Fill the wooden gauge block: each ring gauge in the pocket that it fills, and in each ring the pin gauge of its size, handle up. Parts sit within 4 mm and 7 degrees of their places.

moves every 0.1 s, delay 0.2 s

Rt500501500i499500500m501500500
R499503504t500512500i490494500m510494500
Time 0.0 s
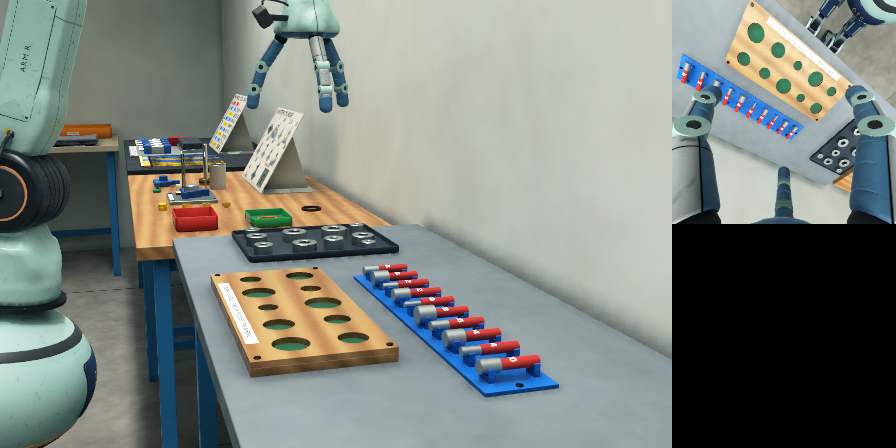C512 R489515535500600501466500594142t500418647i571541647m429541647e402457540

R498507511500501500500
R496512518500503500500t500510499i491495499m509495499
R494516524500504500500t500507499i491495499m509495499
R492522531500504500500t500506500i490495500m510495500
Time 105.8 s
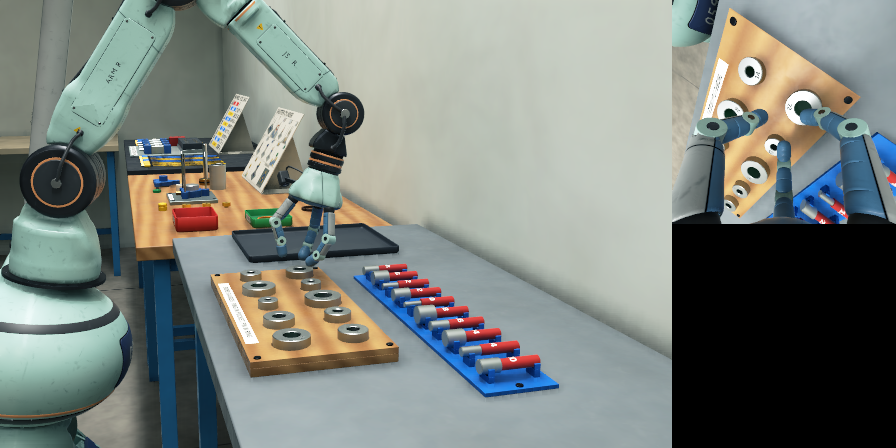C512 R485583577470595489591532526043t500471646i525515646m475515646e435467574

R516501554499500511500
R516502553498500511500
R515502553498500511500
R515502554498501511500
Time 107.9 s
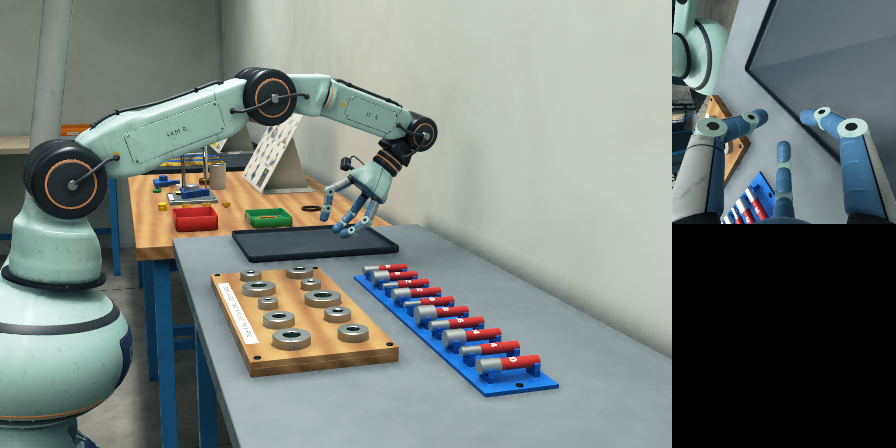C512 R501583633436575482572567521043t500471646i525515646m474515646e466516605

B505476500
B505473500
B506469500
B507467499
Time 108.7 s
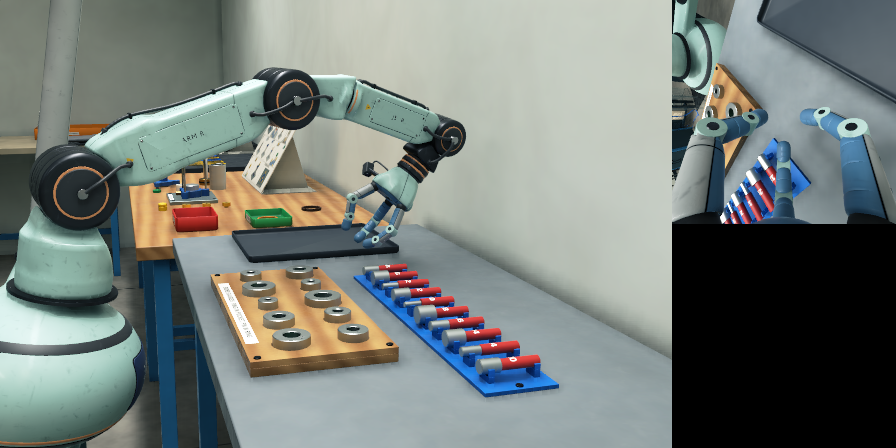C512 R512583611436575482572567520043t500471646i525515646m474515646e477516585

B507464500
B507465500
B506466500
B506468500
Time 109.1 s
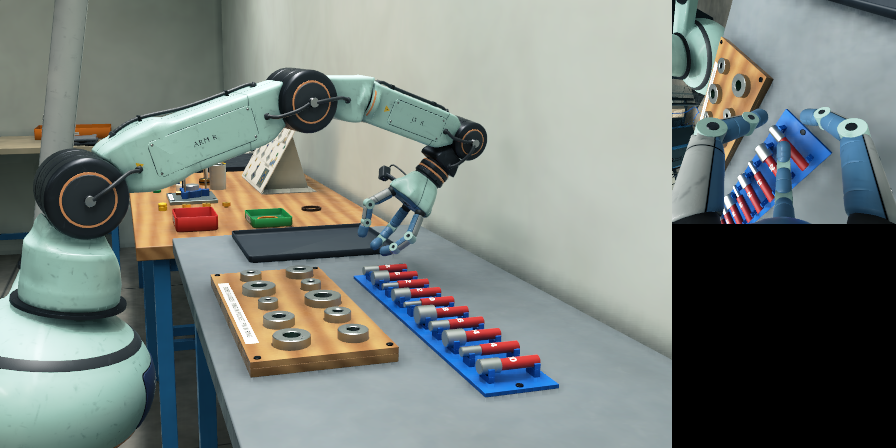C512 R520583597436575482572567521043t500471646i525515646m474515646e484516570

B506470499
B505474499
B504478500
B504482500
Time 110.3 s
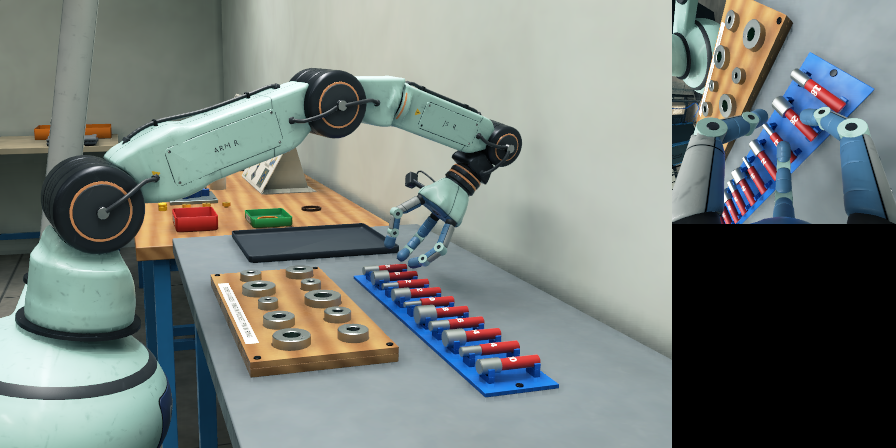C512 R530583577436575482572567520043t500471646i525515646m474515646e495516548

hold
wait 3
R500504501t500504500i496498500m504498500
R501509501
R501514501t500504500i496498500
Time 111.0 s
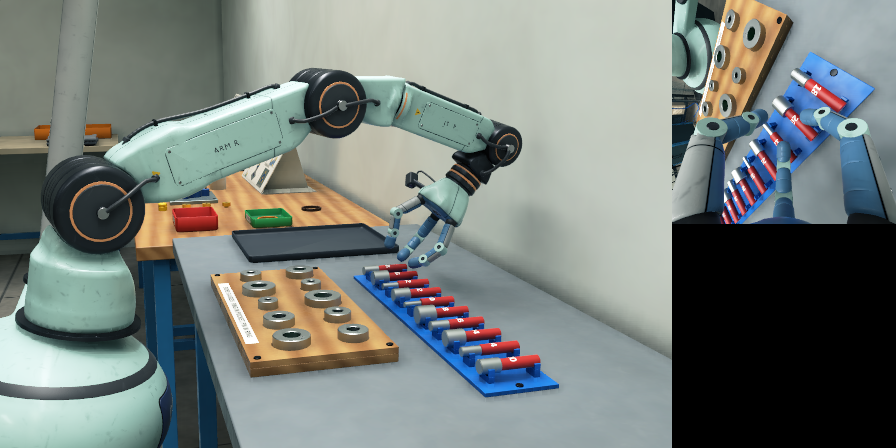C512 R530583577436575482572567520043t500471646i525515646m474514646e495516548

R501516501t500504500i496497500m504498500
R501515501t500500501i499499500m501500500
R501513501t500506498i492495497m508495497
R500510500t500502500i499499500m502499500
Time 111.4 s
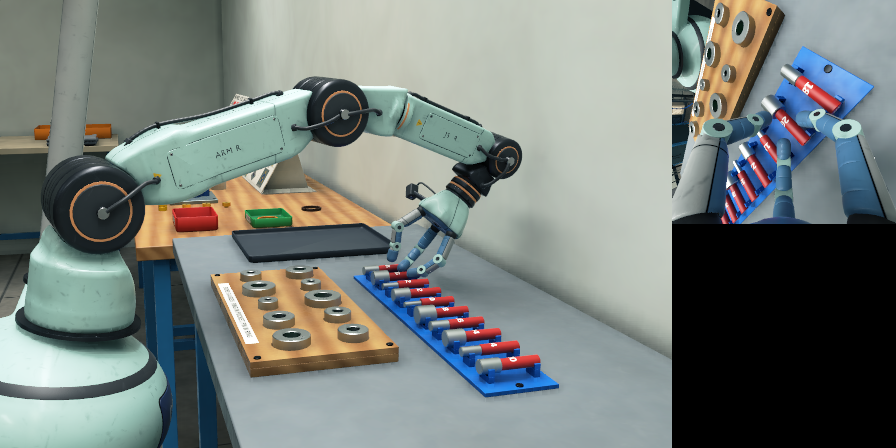C512 R530590577436574482572567520032t500476646i520512646m479512646e496520549

R500509500t500506498i494497498m506496498
R500505500t500510496i489494494m512493494
Rt500498501i504503502m498501501
Ri507504504m495503503
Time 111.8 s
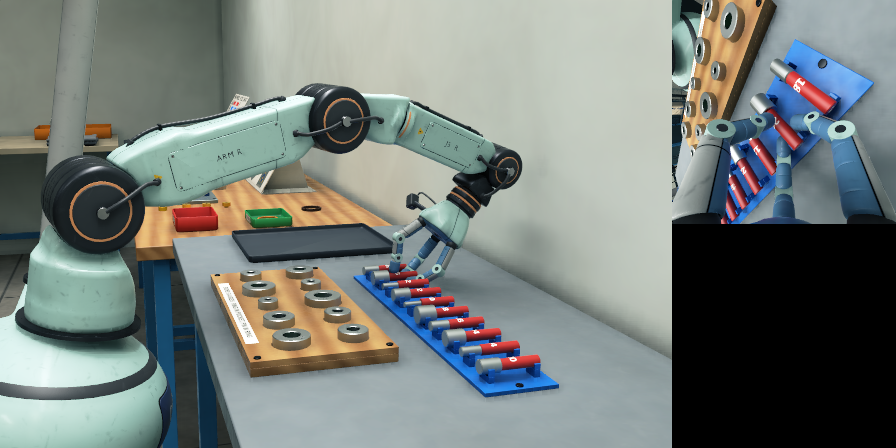C512 R530593577436574482572567520021t500480645i514508644m484509645e497522549

Rt500497502i508505504m494504504
Ri507503502m497502501
Ri498498501m504498500
hold
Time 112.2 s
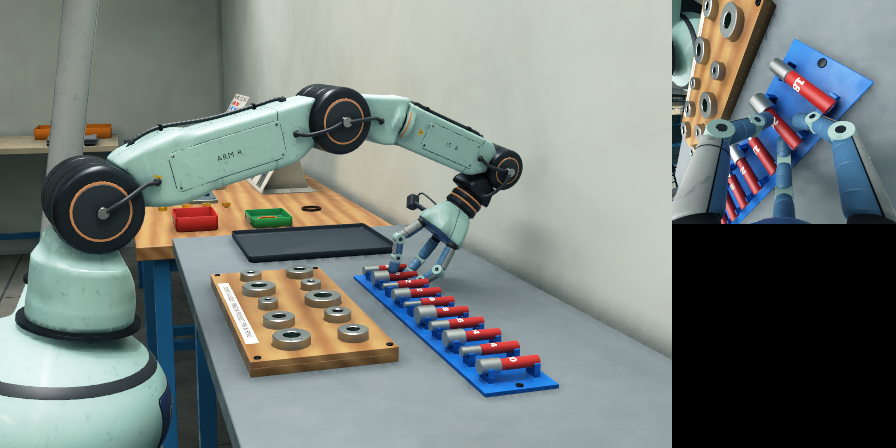C512 R531593577436574482572567520027t500477647i516511646m482511647e497523549

Ri497496500m504497500
Ri495496499m504497500
Ri495497499m504497500
Rt500502500i497499500m501500500
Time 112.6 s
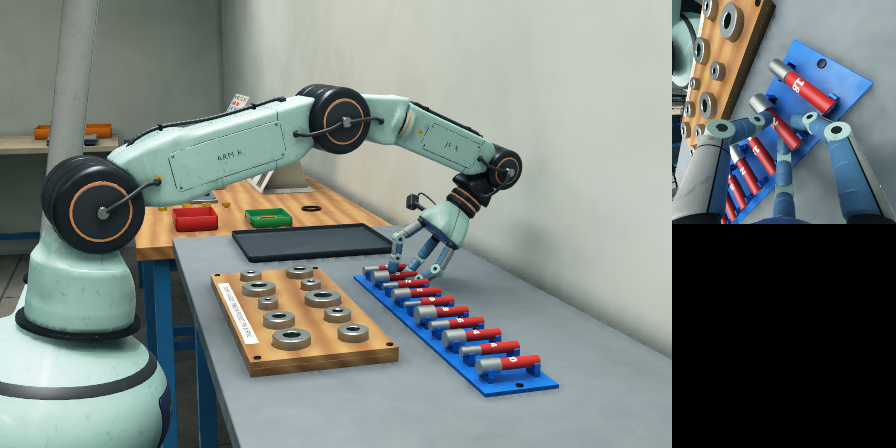C512 R530594577436574482572567520022t500477647i514508647m486508647e497523549

Rt500505498i496498498m504498497
Rt500509497i493496496m508495495
Ri492495495m509495495
Rt500509497i492495495m509494495
Rt500509496i491494494m510494494
hold
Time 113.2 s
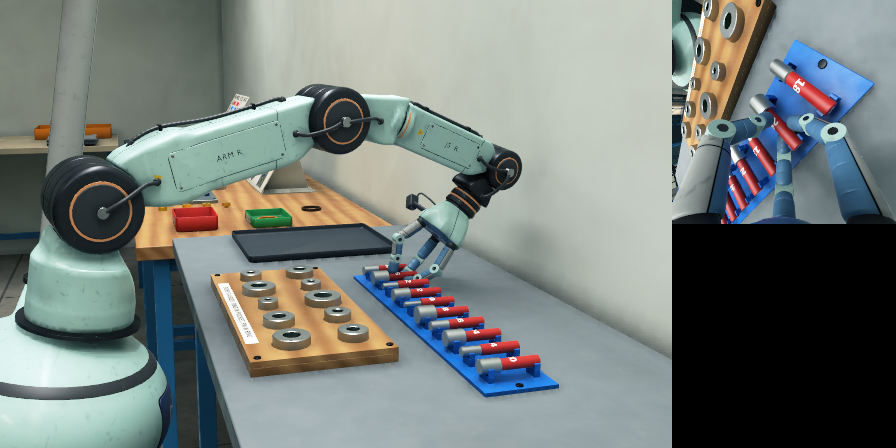C512 R530594577435574482571567520017t500478647i511506646m487508646e497523549

hold
R500496500
R500489500
R501482500
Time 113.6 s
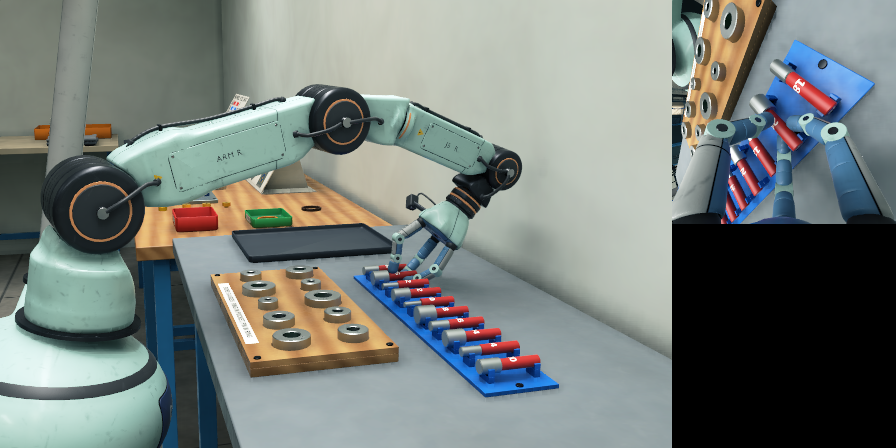C512 R530593577435574482571567520016t500479646i511506646m488507646e497523549

R500478500t500505498i491496495
R499475500t500504499i491497496m510495495
R497473499500500499500i491498496
R486473495501500496500
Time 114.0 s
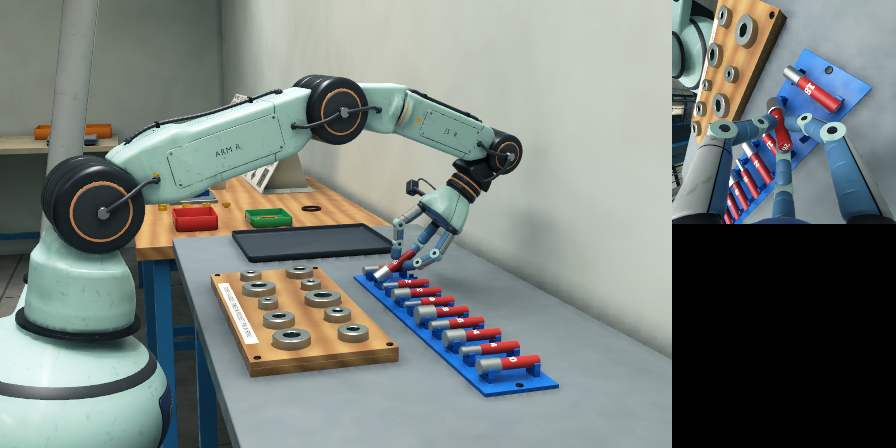C512 R530585577436575482572567520011t500483645i510504644m489506645e496519549

R472474489502500492500i493499497m508495496
R459477484503500488500t500505498
R452483482504500486500i494497497m507495496
R449489482504500485500
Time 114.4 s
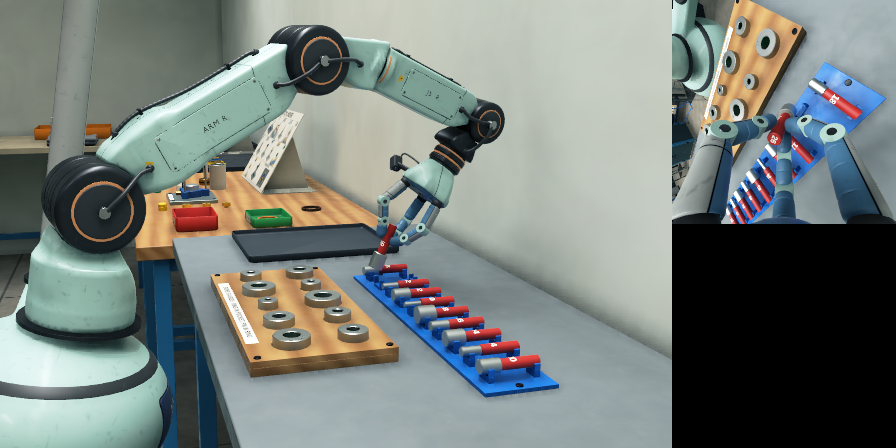C512 R522575574443580484577560522010t500482646i508505644m490506645e488500545

R449493481504500485500
R448496481504500485500
R449498481504500485500
R449500481504500485500
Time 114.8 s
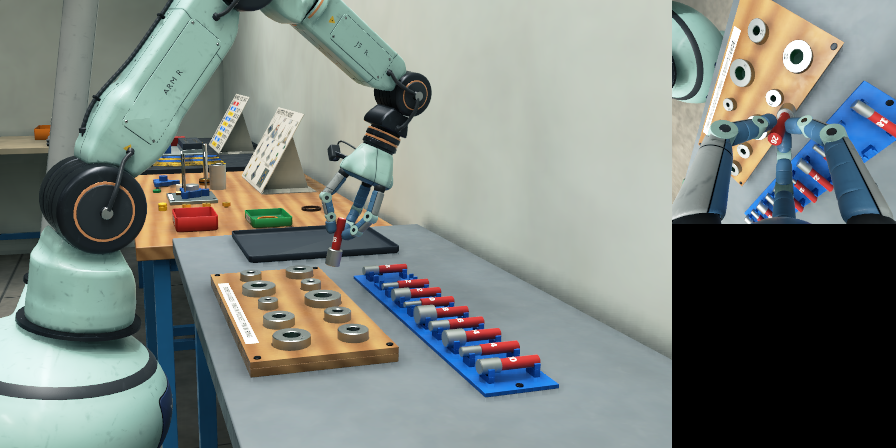C512 R500571566463592490589539525010t500482646i508505644m490506645e464471533

R450501481504500486500
R455502484504499487500
R463503486503499489500
R474503490502500493500i495496497
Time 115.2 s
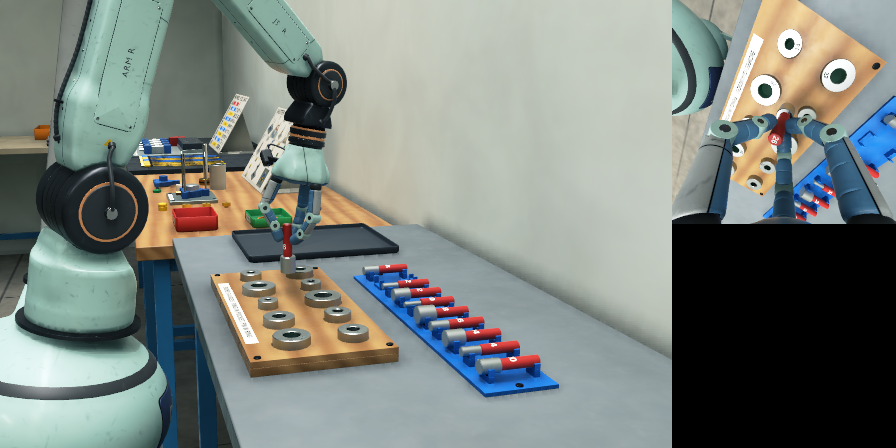C512 R479571558485599496595516526010t500482646i508505644m490506645e439457517

R485502494501500497500
R493501498500500499500
hold
R500499500
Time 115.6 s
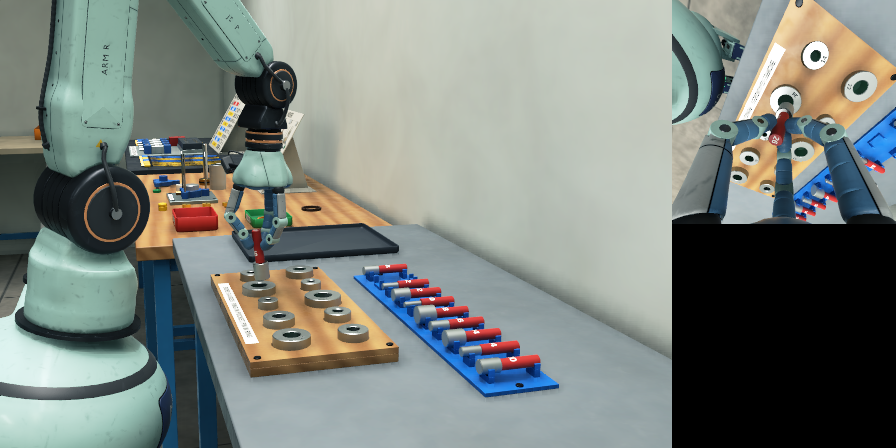C512 R469573554495600499596505527010t500482646i508505644m490506645e427455506

hold
Rt500507497i494494496m509495495
Rt500509495i491493494m511493493
Rt500510495m511493493
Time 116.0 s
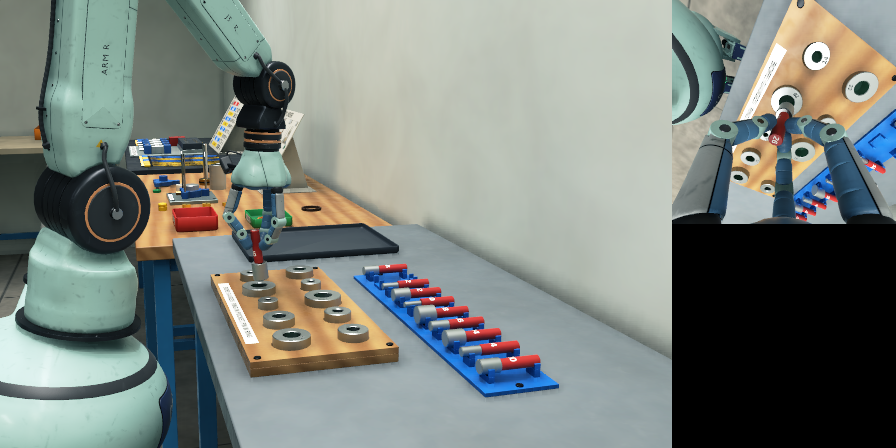C512 R469573554495600498596505527010t500482646i508505644m490506645e427455506

hold
Ri491493494
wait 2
R501501502500500501500
R501503503499500503500
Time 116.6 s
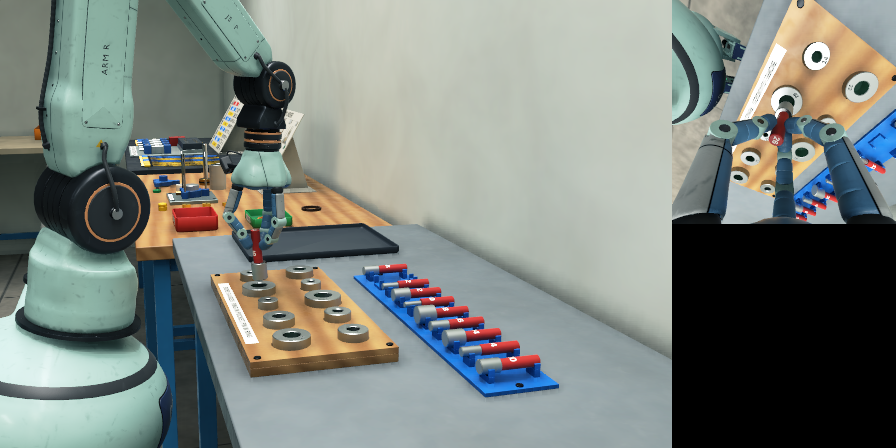C512 R469573554495600498596506527009t500482645i508505644m492506644e427455506

R501505504497500505500
R501506504497500506500m509492494
R501506503
R501507500
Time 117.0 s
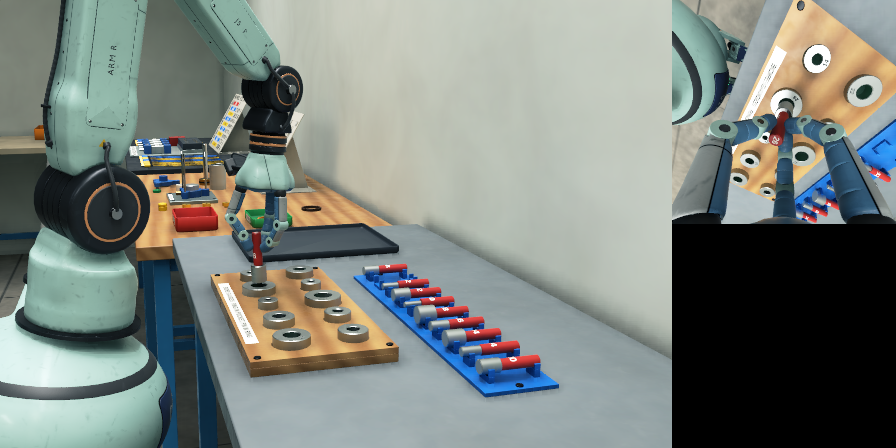C512 R469574555489599495596511527009t500482645i508505644m492506644e430455509

R500509499m508491494
R500511500
R500510500
R500508500
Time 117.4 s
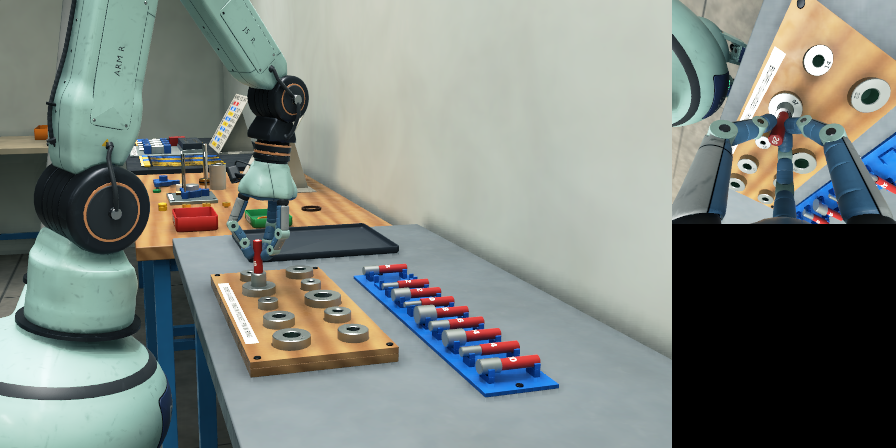C512 R469578555487599495595513527009t500482645i507504644m492506644e434456513

R500505500
hold
hold
R500501500t500508497i494494496m506493496
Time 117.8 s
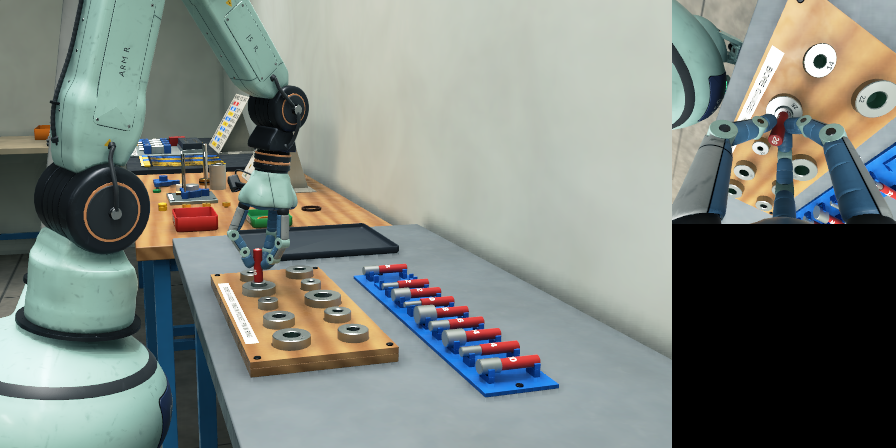C512 R470581556488599495595513527008t500482645i507504644m492506644e436456515

Rt500503499i498498499m502498499
Rt500499500i501501500m499501500
R500499500t500497500i503502500m497502500
R499495499t500495500i504502500m496502500
R499489499t500493500i511506501m490505501
R500480500t500497501i510505502m491504502
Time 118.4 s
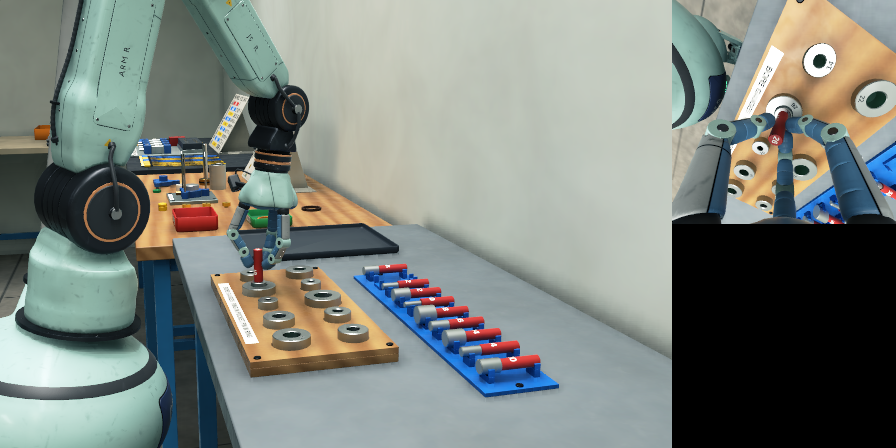C512 R470581556488599495595513527014t500479646i509506644m490508644e436456515

R503474499500500501500t500500501m493503502
R513478491499500503500i504502501m496501501
R525486484498501505500
R536497478498501507500
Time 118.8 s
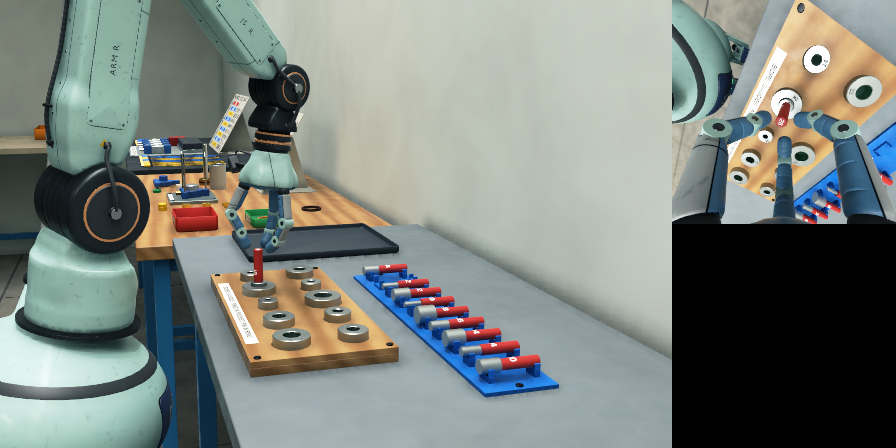C512 R471572555487599495595514527030t500475647i519511646m481512646e431455510

R542506474497500508500
R544510472497500508500
R544510472497500508500
R544510471497499508500
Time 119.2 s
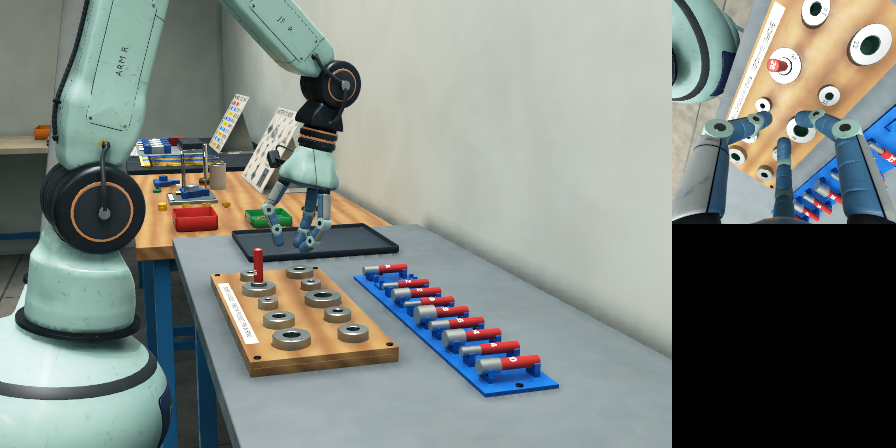C512 R486571545476597493593525526032t500476647i521512646m480512646e439457515

R544511472497499508500
R544511472497500508500
R544510472497500507500
R544510471497500507500
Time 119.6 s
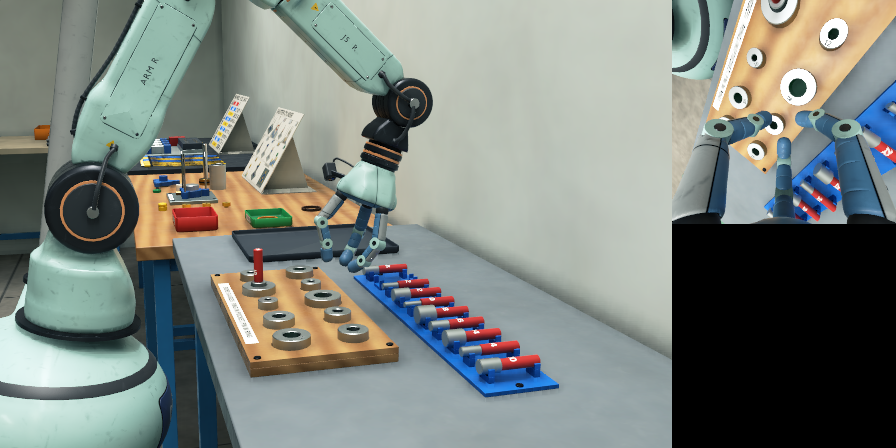C512 R505575532463592490589538525032t500476647i521512646m480512646e458464519

R543511472497500508500
R544511472498500508500
R544511472498500507500
R543511472497499507500
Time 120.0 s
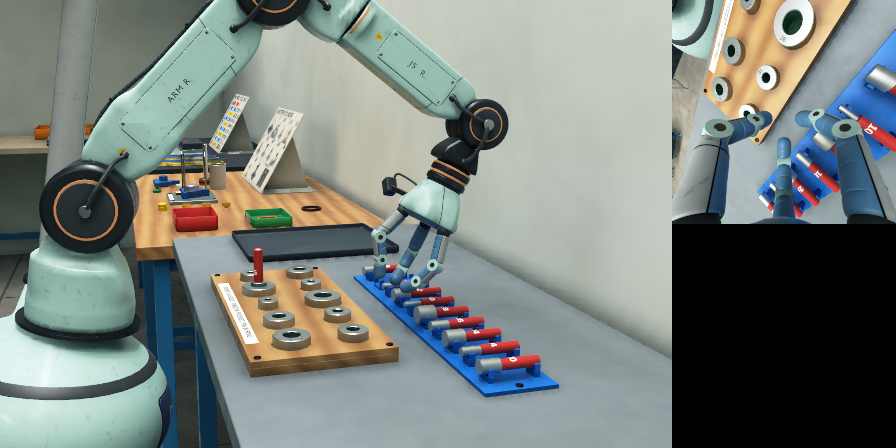C512 R524579520452587487584550523032t500476647i521512646m480512646e478477519

R542511473497499508500
R538510476497500507500
R532508480498500506500
R522506486498500504500
